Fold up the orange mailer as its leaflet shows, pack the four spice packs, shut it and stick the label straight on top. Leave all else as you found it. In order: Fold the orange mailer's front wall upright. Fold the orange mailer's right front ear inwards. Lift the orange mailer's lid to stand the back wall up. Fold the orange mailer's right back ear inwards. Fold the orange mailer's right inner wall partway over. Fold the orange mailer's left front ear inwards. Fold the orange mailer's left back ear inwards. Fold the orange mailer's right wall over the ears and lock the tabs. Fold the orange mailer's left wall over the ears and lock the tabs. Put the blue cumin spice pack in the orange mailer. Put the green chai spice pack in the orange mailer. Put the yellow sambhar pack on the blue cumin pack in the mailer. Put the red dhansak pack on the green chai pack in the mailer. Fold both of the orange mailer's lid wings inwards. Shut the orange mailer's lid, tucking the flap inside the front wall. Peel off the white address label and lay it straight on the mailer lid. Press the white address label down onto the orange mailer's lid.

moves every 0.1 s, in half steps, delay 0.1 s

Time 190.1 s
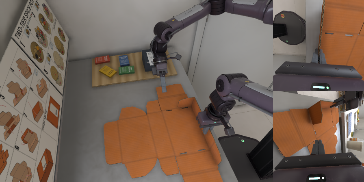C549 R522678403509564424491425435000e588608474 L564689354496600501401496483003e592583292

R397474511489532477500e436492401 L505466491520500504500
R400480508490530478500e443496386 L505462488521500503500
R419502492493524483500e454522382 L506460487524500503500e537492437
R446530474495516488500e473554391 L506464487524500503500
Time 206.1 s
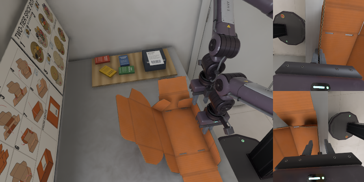C549 R561673381497600499599503517040e578570446 L564689354496600499402496483003e591585293

hold
hold
R500500500
R499500502
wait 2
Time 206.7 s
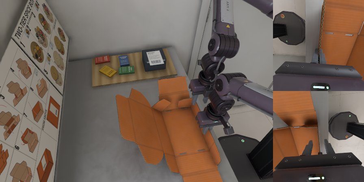C549 R560673381497600499599503517040e578570446 L564689354496600499402496483003e591585293

hold
R501520498
R501542498
R501554498
R501556498e485528481
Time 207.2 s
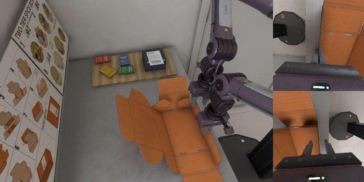C549 R560679381497600499599503517040e575574444 L564689354496600499402496483003e591585293

R501552498
R503544500
R503526500
hold
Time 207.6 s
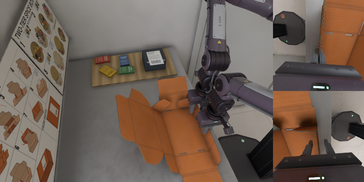C549 R560690381497600499599503517040e573579442 L564689354496600499402496483003e591584293

hold
R503498500500500500460
hold
R501498498
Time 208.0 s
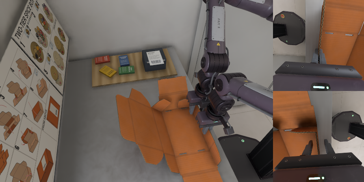C549 R560690381497600499599503517037e573579442 L564689354496600499402496483003e591585293

hold
hold
hold
hold
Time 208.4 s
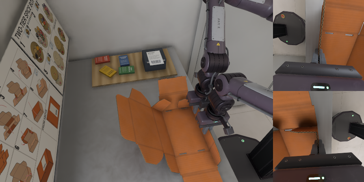C549 R560690381497600499599504517002e573579442 L564689354496600499401496483003e591585293

hold
L501500498500500500520
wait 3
L503500500
hold
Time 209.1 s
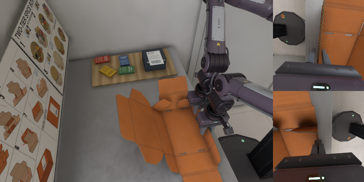C549 R560690381496600499599504517002e573579442 L564689354497600499401496483023e591585293

L503484500e502488504
L503458500e507472498
L503436500503496500478e512466486
L504422495505490497500
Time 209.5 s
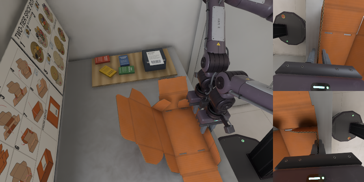C549 R560690381496600499599504517002e573579442 L564684354497600500402497483023e592579292

R503500508 L507436492511478491500
R501500523 L508468488518464486500
R499500534 L509492487523454483500
R500500540 L511498488526452483500
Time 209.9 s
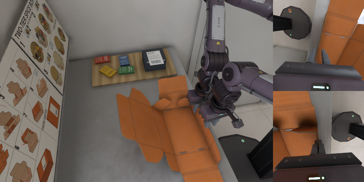C549 R560690383496600499598504517002e574579444 L565673352502600508406504467014e595578285

R500498543e511514542 L511498488526452483500
R500498543e513518543 L509496487524452481500
R501500541 L509496487523452483500e535532443
R500500537 L509494487523452483500e539532444
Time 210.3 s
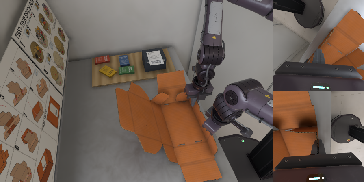C549 R559690392496600499598504517002e577581453 L567672349508595529426525438000e602586270

R500500527e509512524 L508494488526454483500e545534443
Re504512514 L505496486526454483500
L505496486523452483500
L503494487523452483500
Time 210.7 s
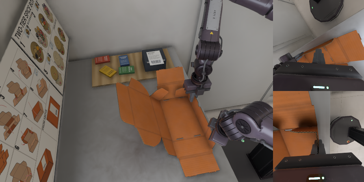C549 R559690398496600499599504517002e579582459 L568671346505586551461549422000e615595255

L505494486525452484500
L503492484525452484500
L514506491525456484500
L531528498519464487500
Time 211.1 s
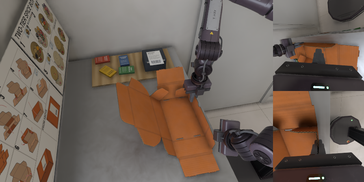C549 R559690397496600499599504517002e579582459 L569670343494575566497566424000e629602246

L543552509512476492500
L545572518505490497500e513528498
L531576519e491526508
L505564515e477526514
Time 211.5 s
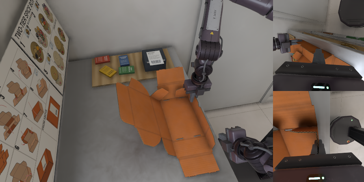C549 R559690397496600499599504516002e579582459 L577683345488571570512571431000e633609245

L479542500e474516514
L452514476500500500500
L433498473
L424494492
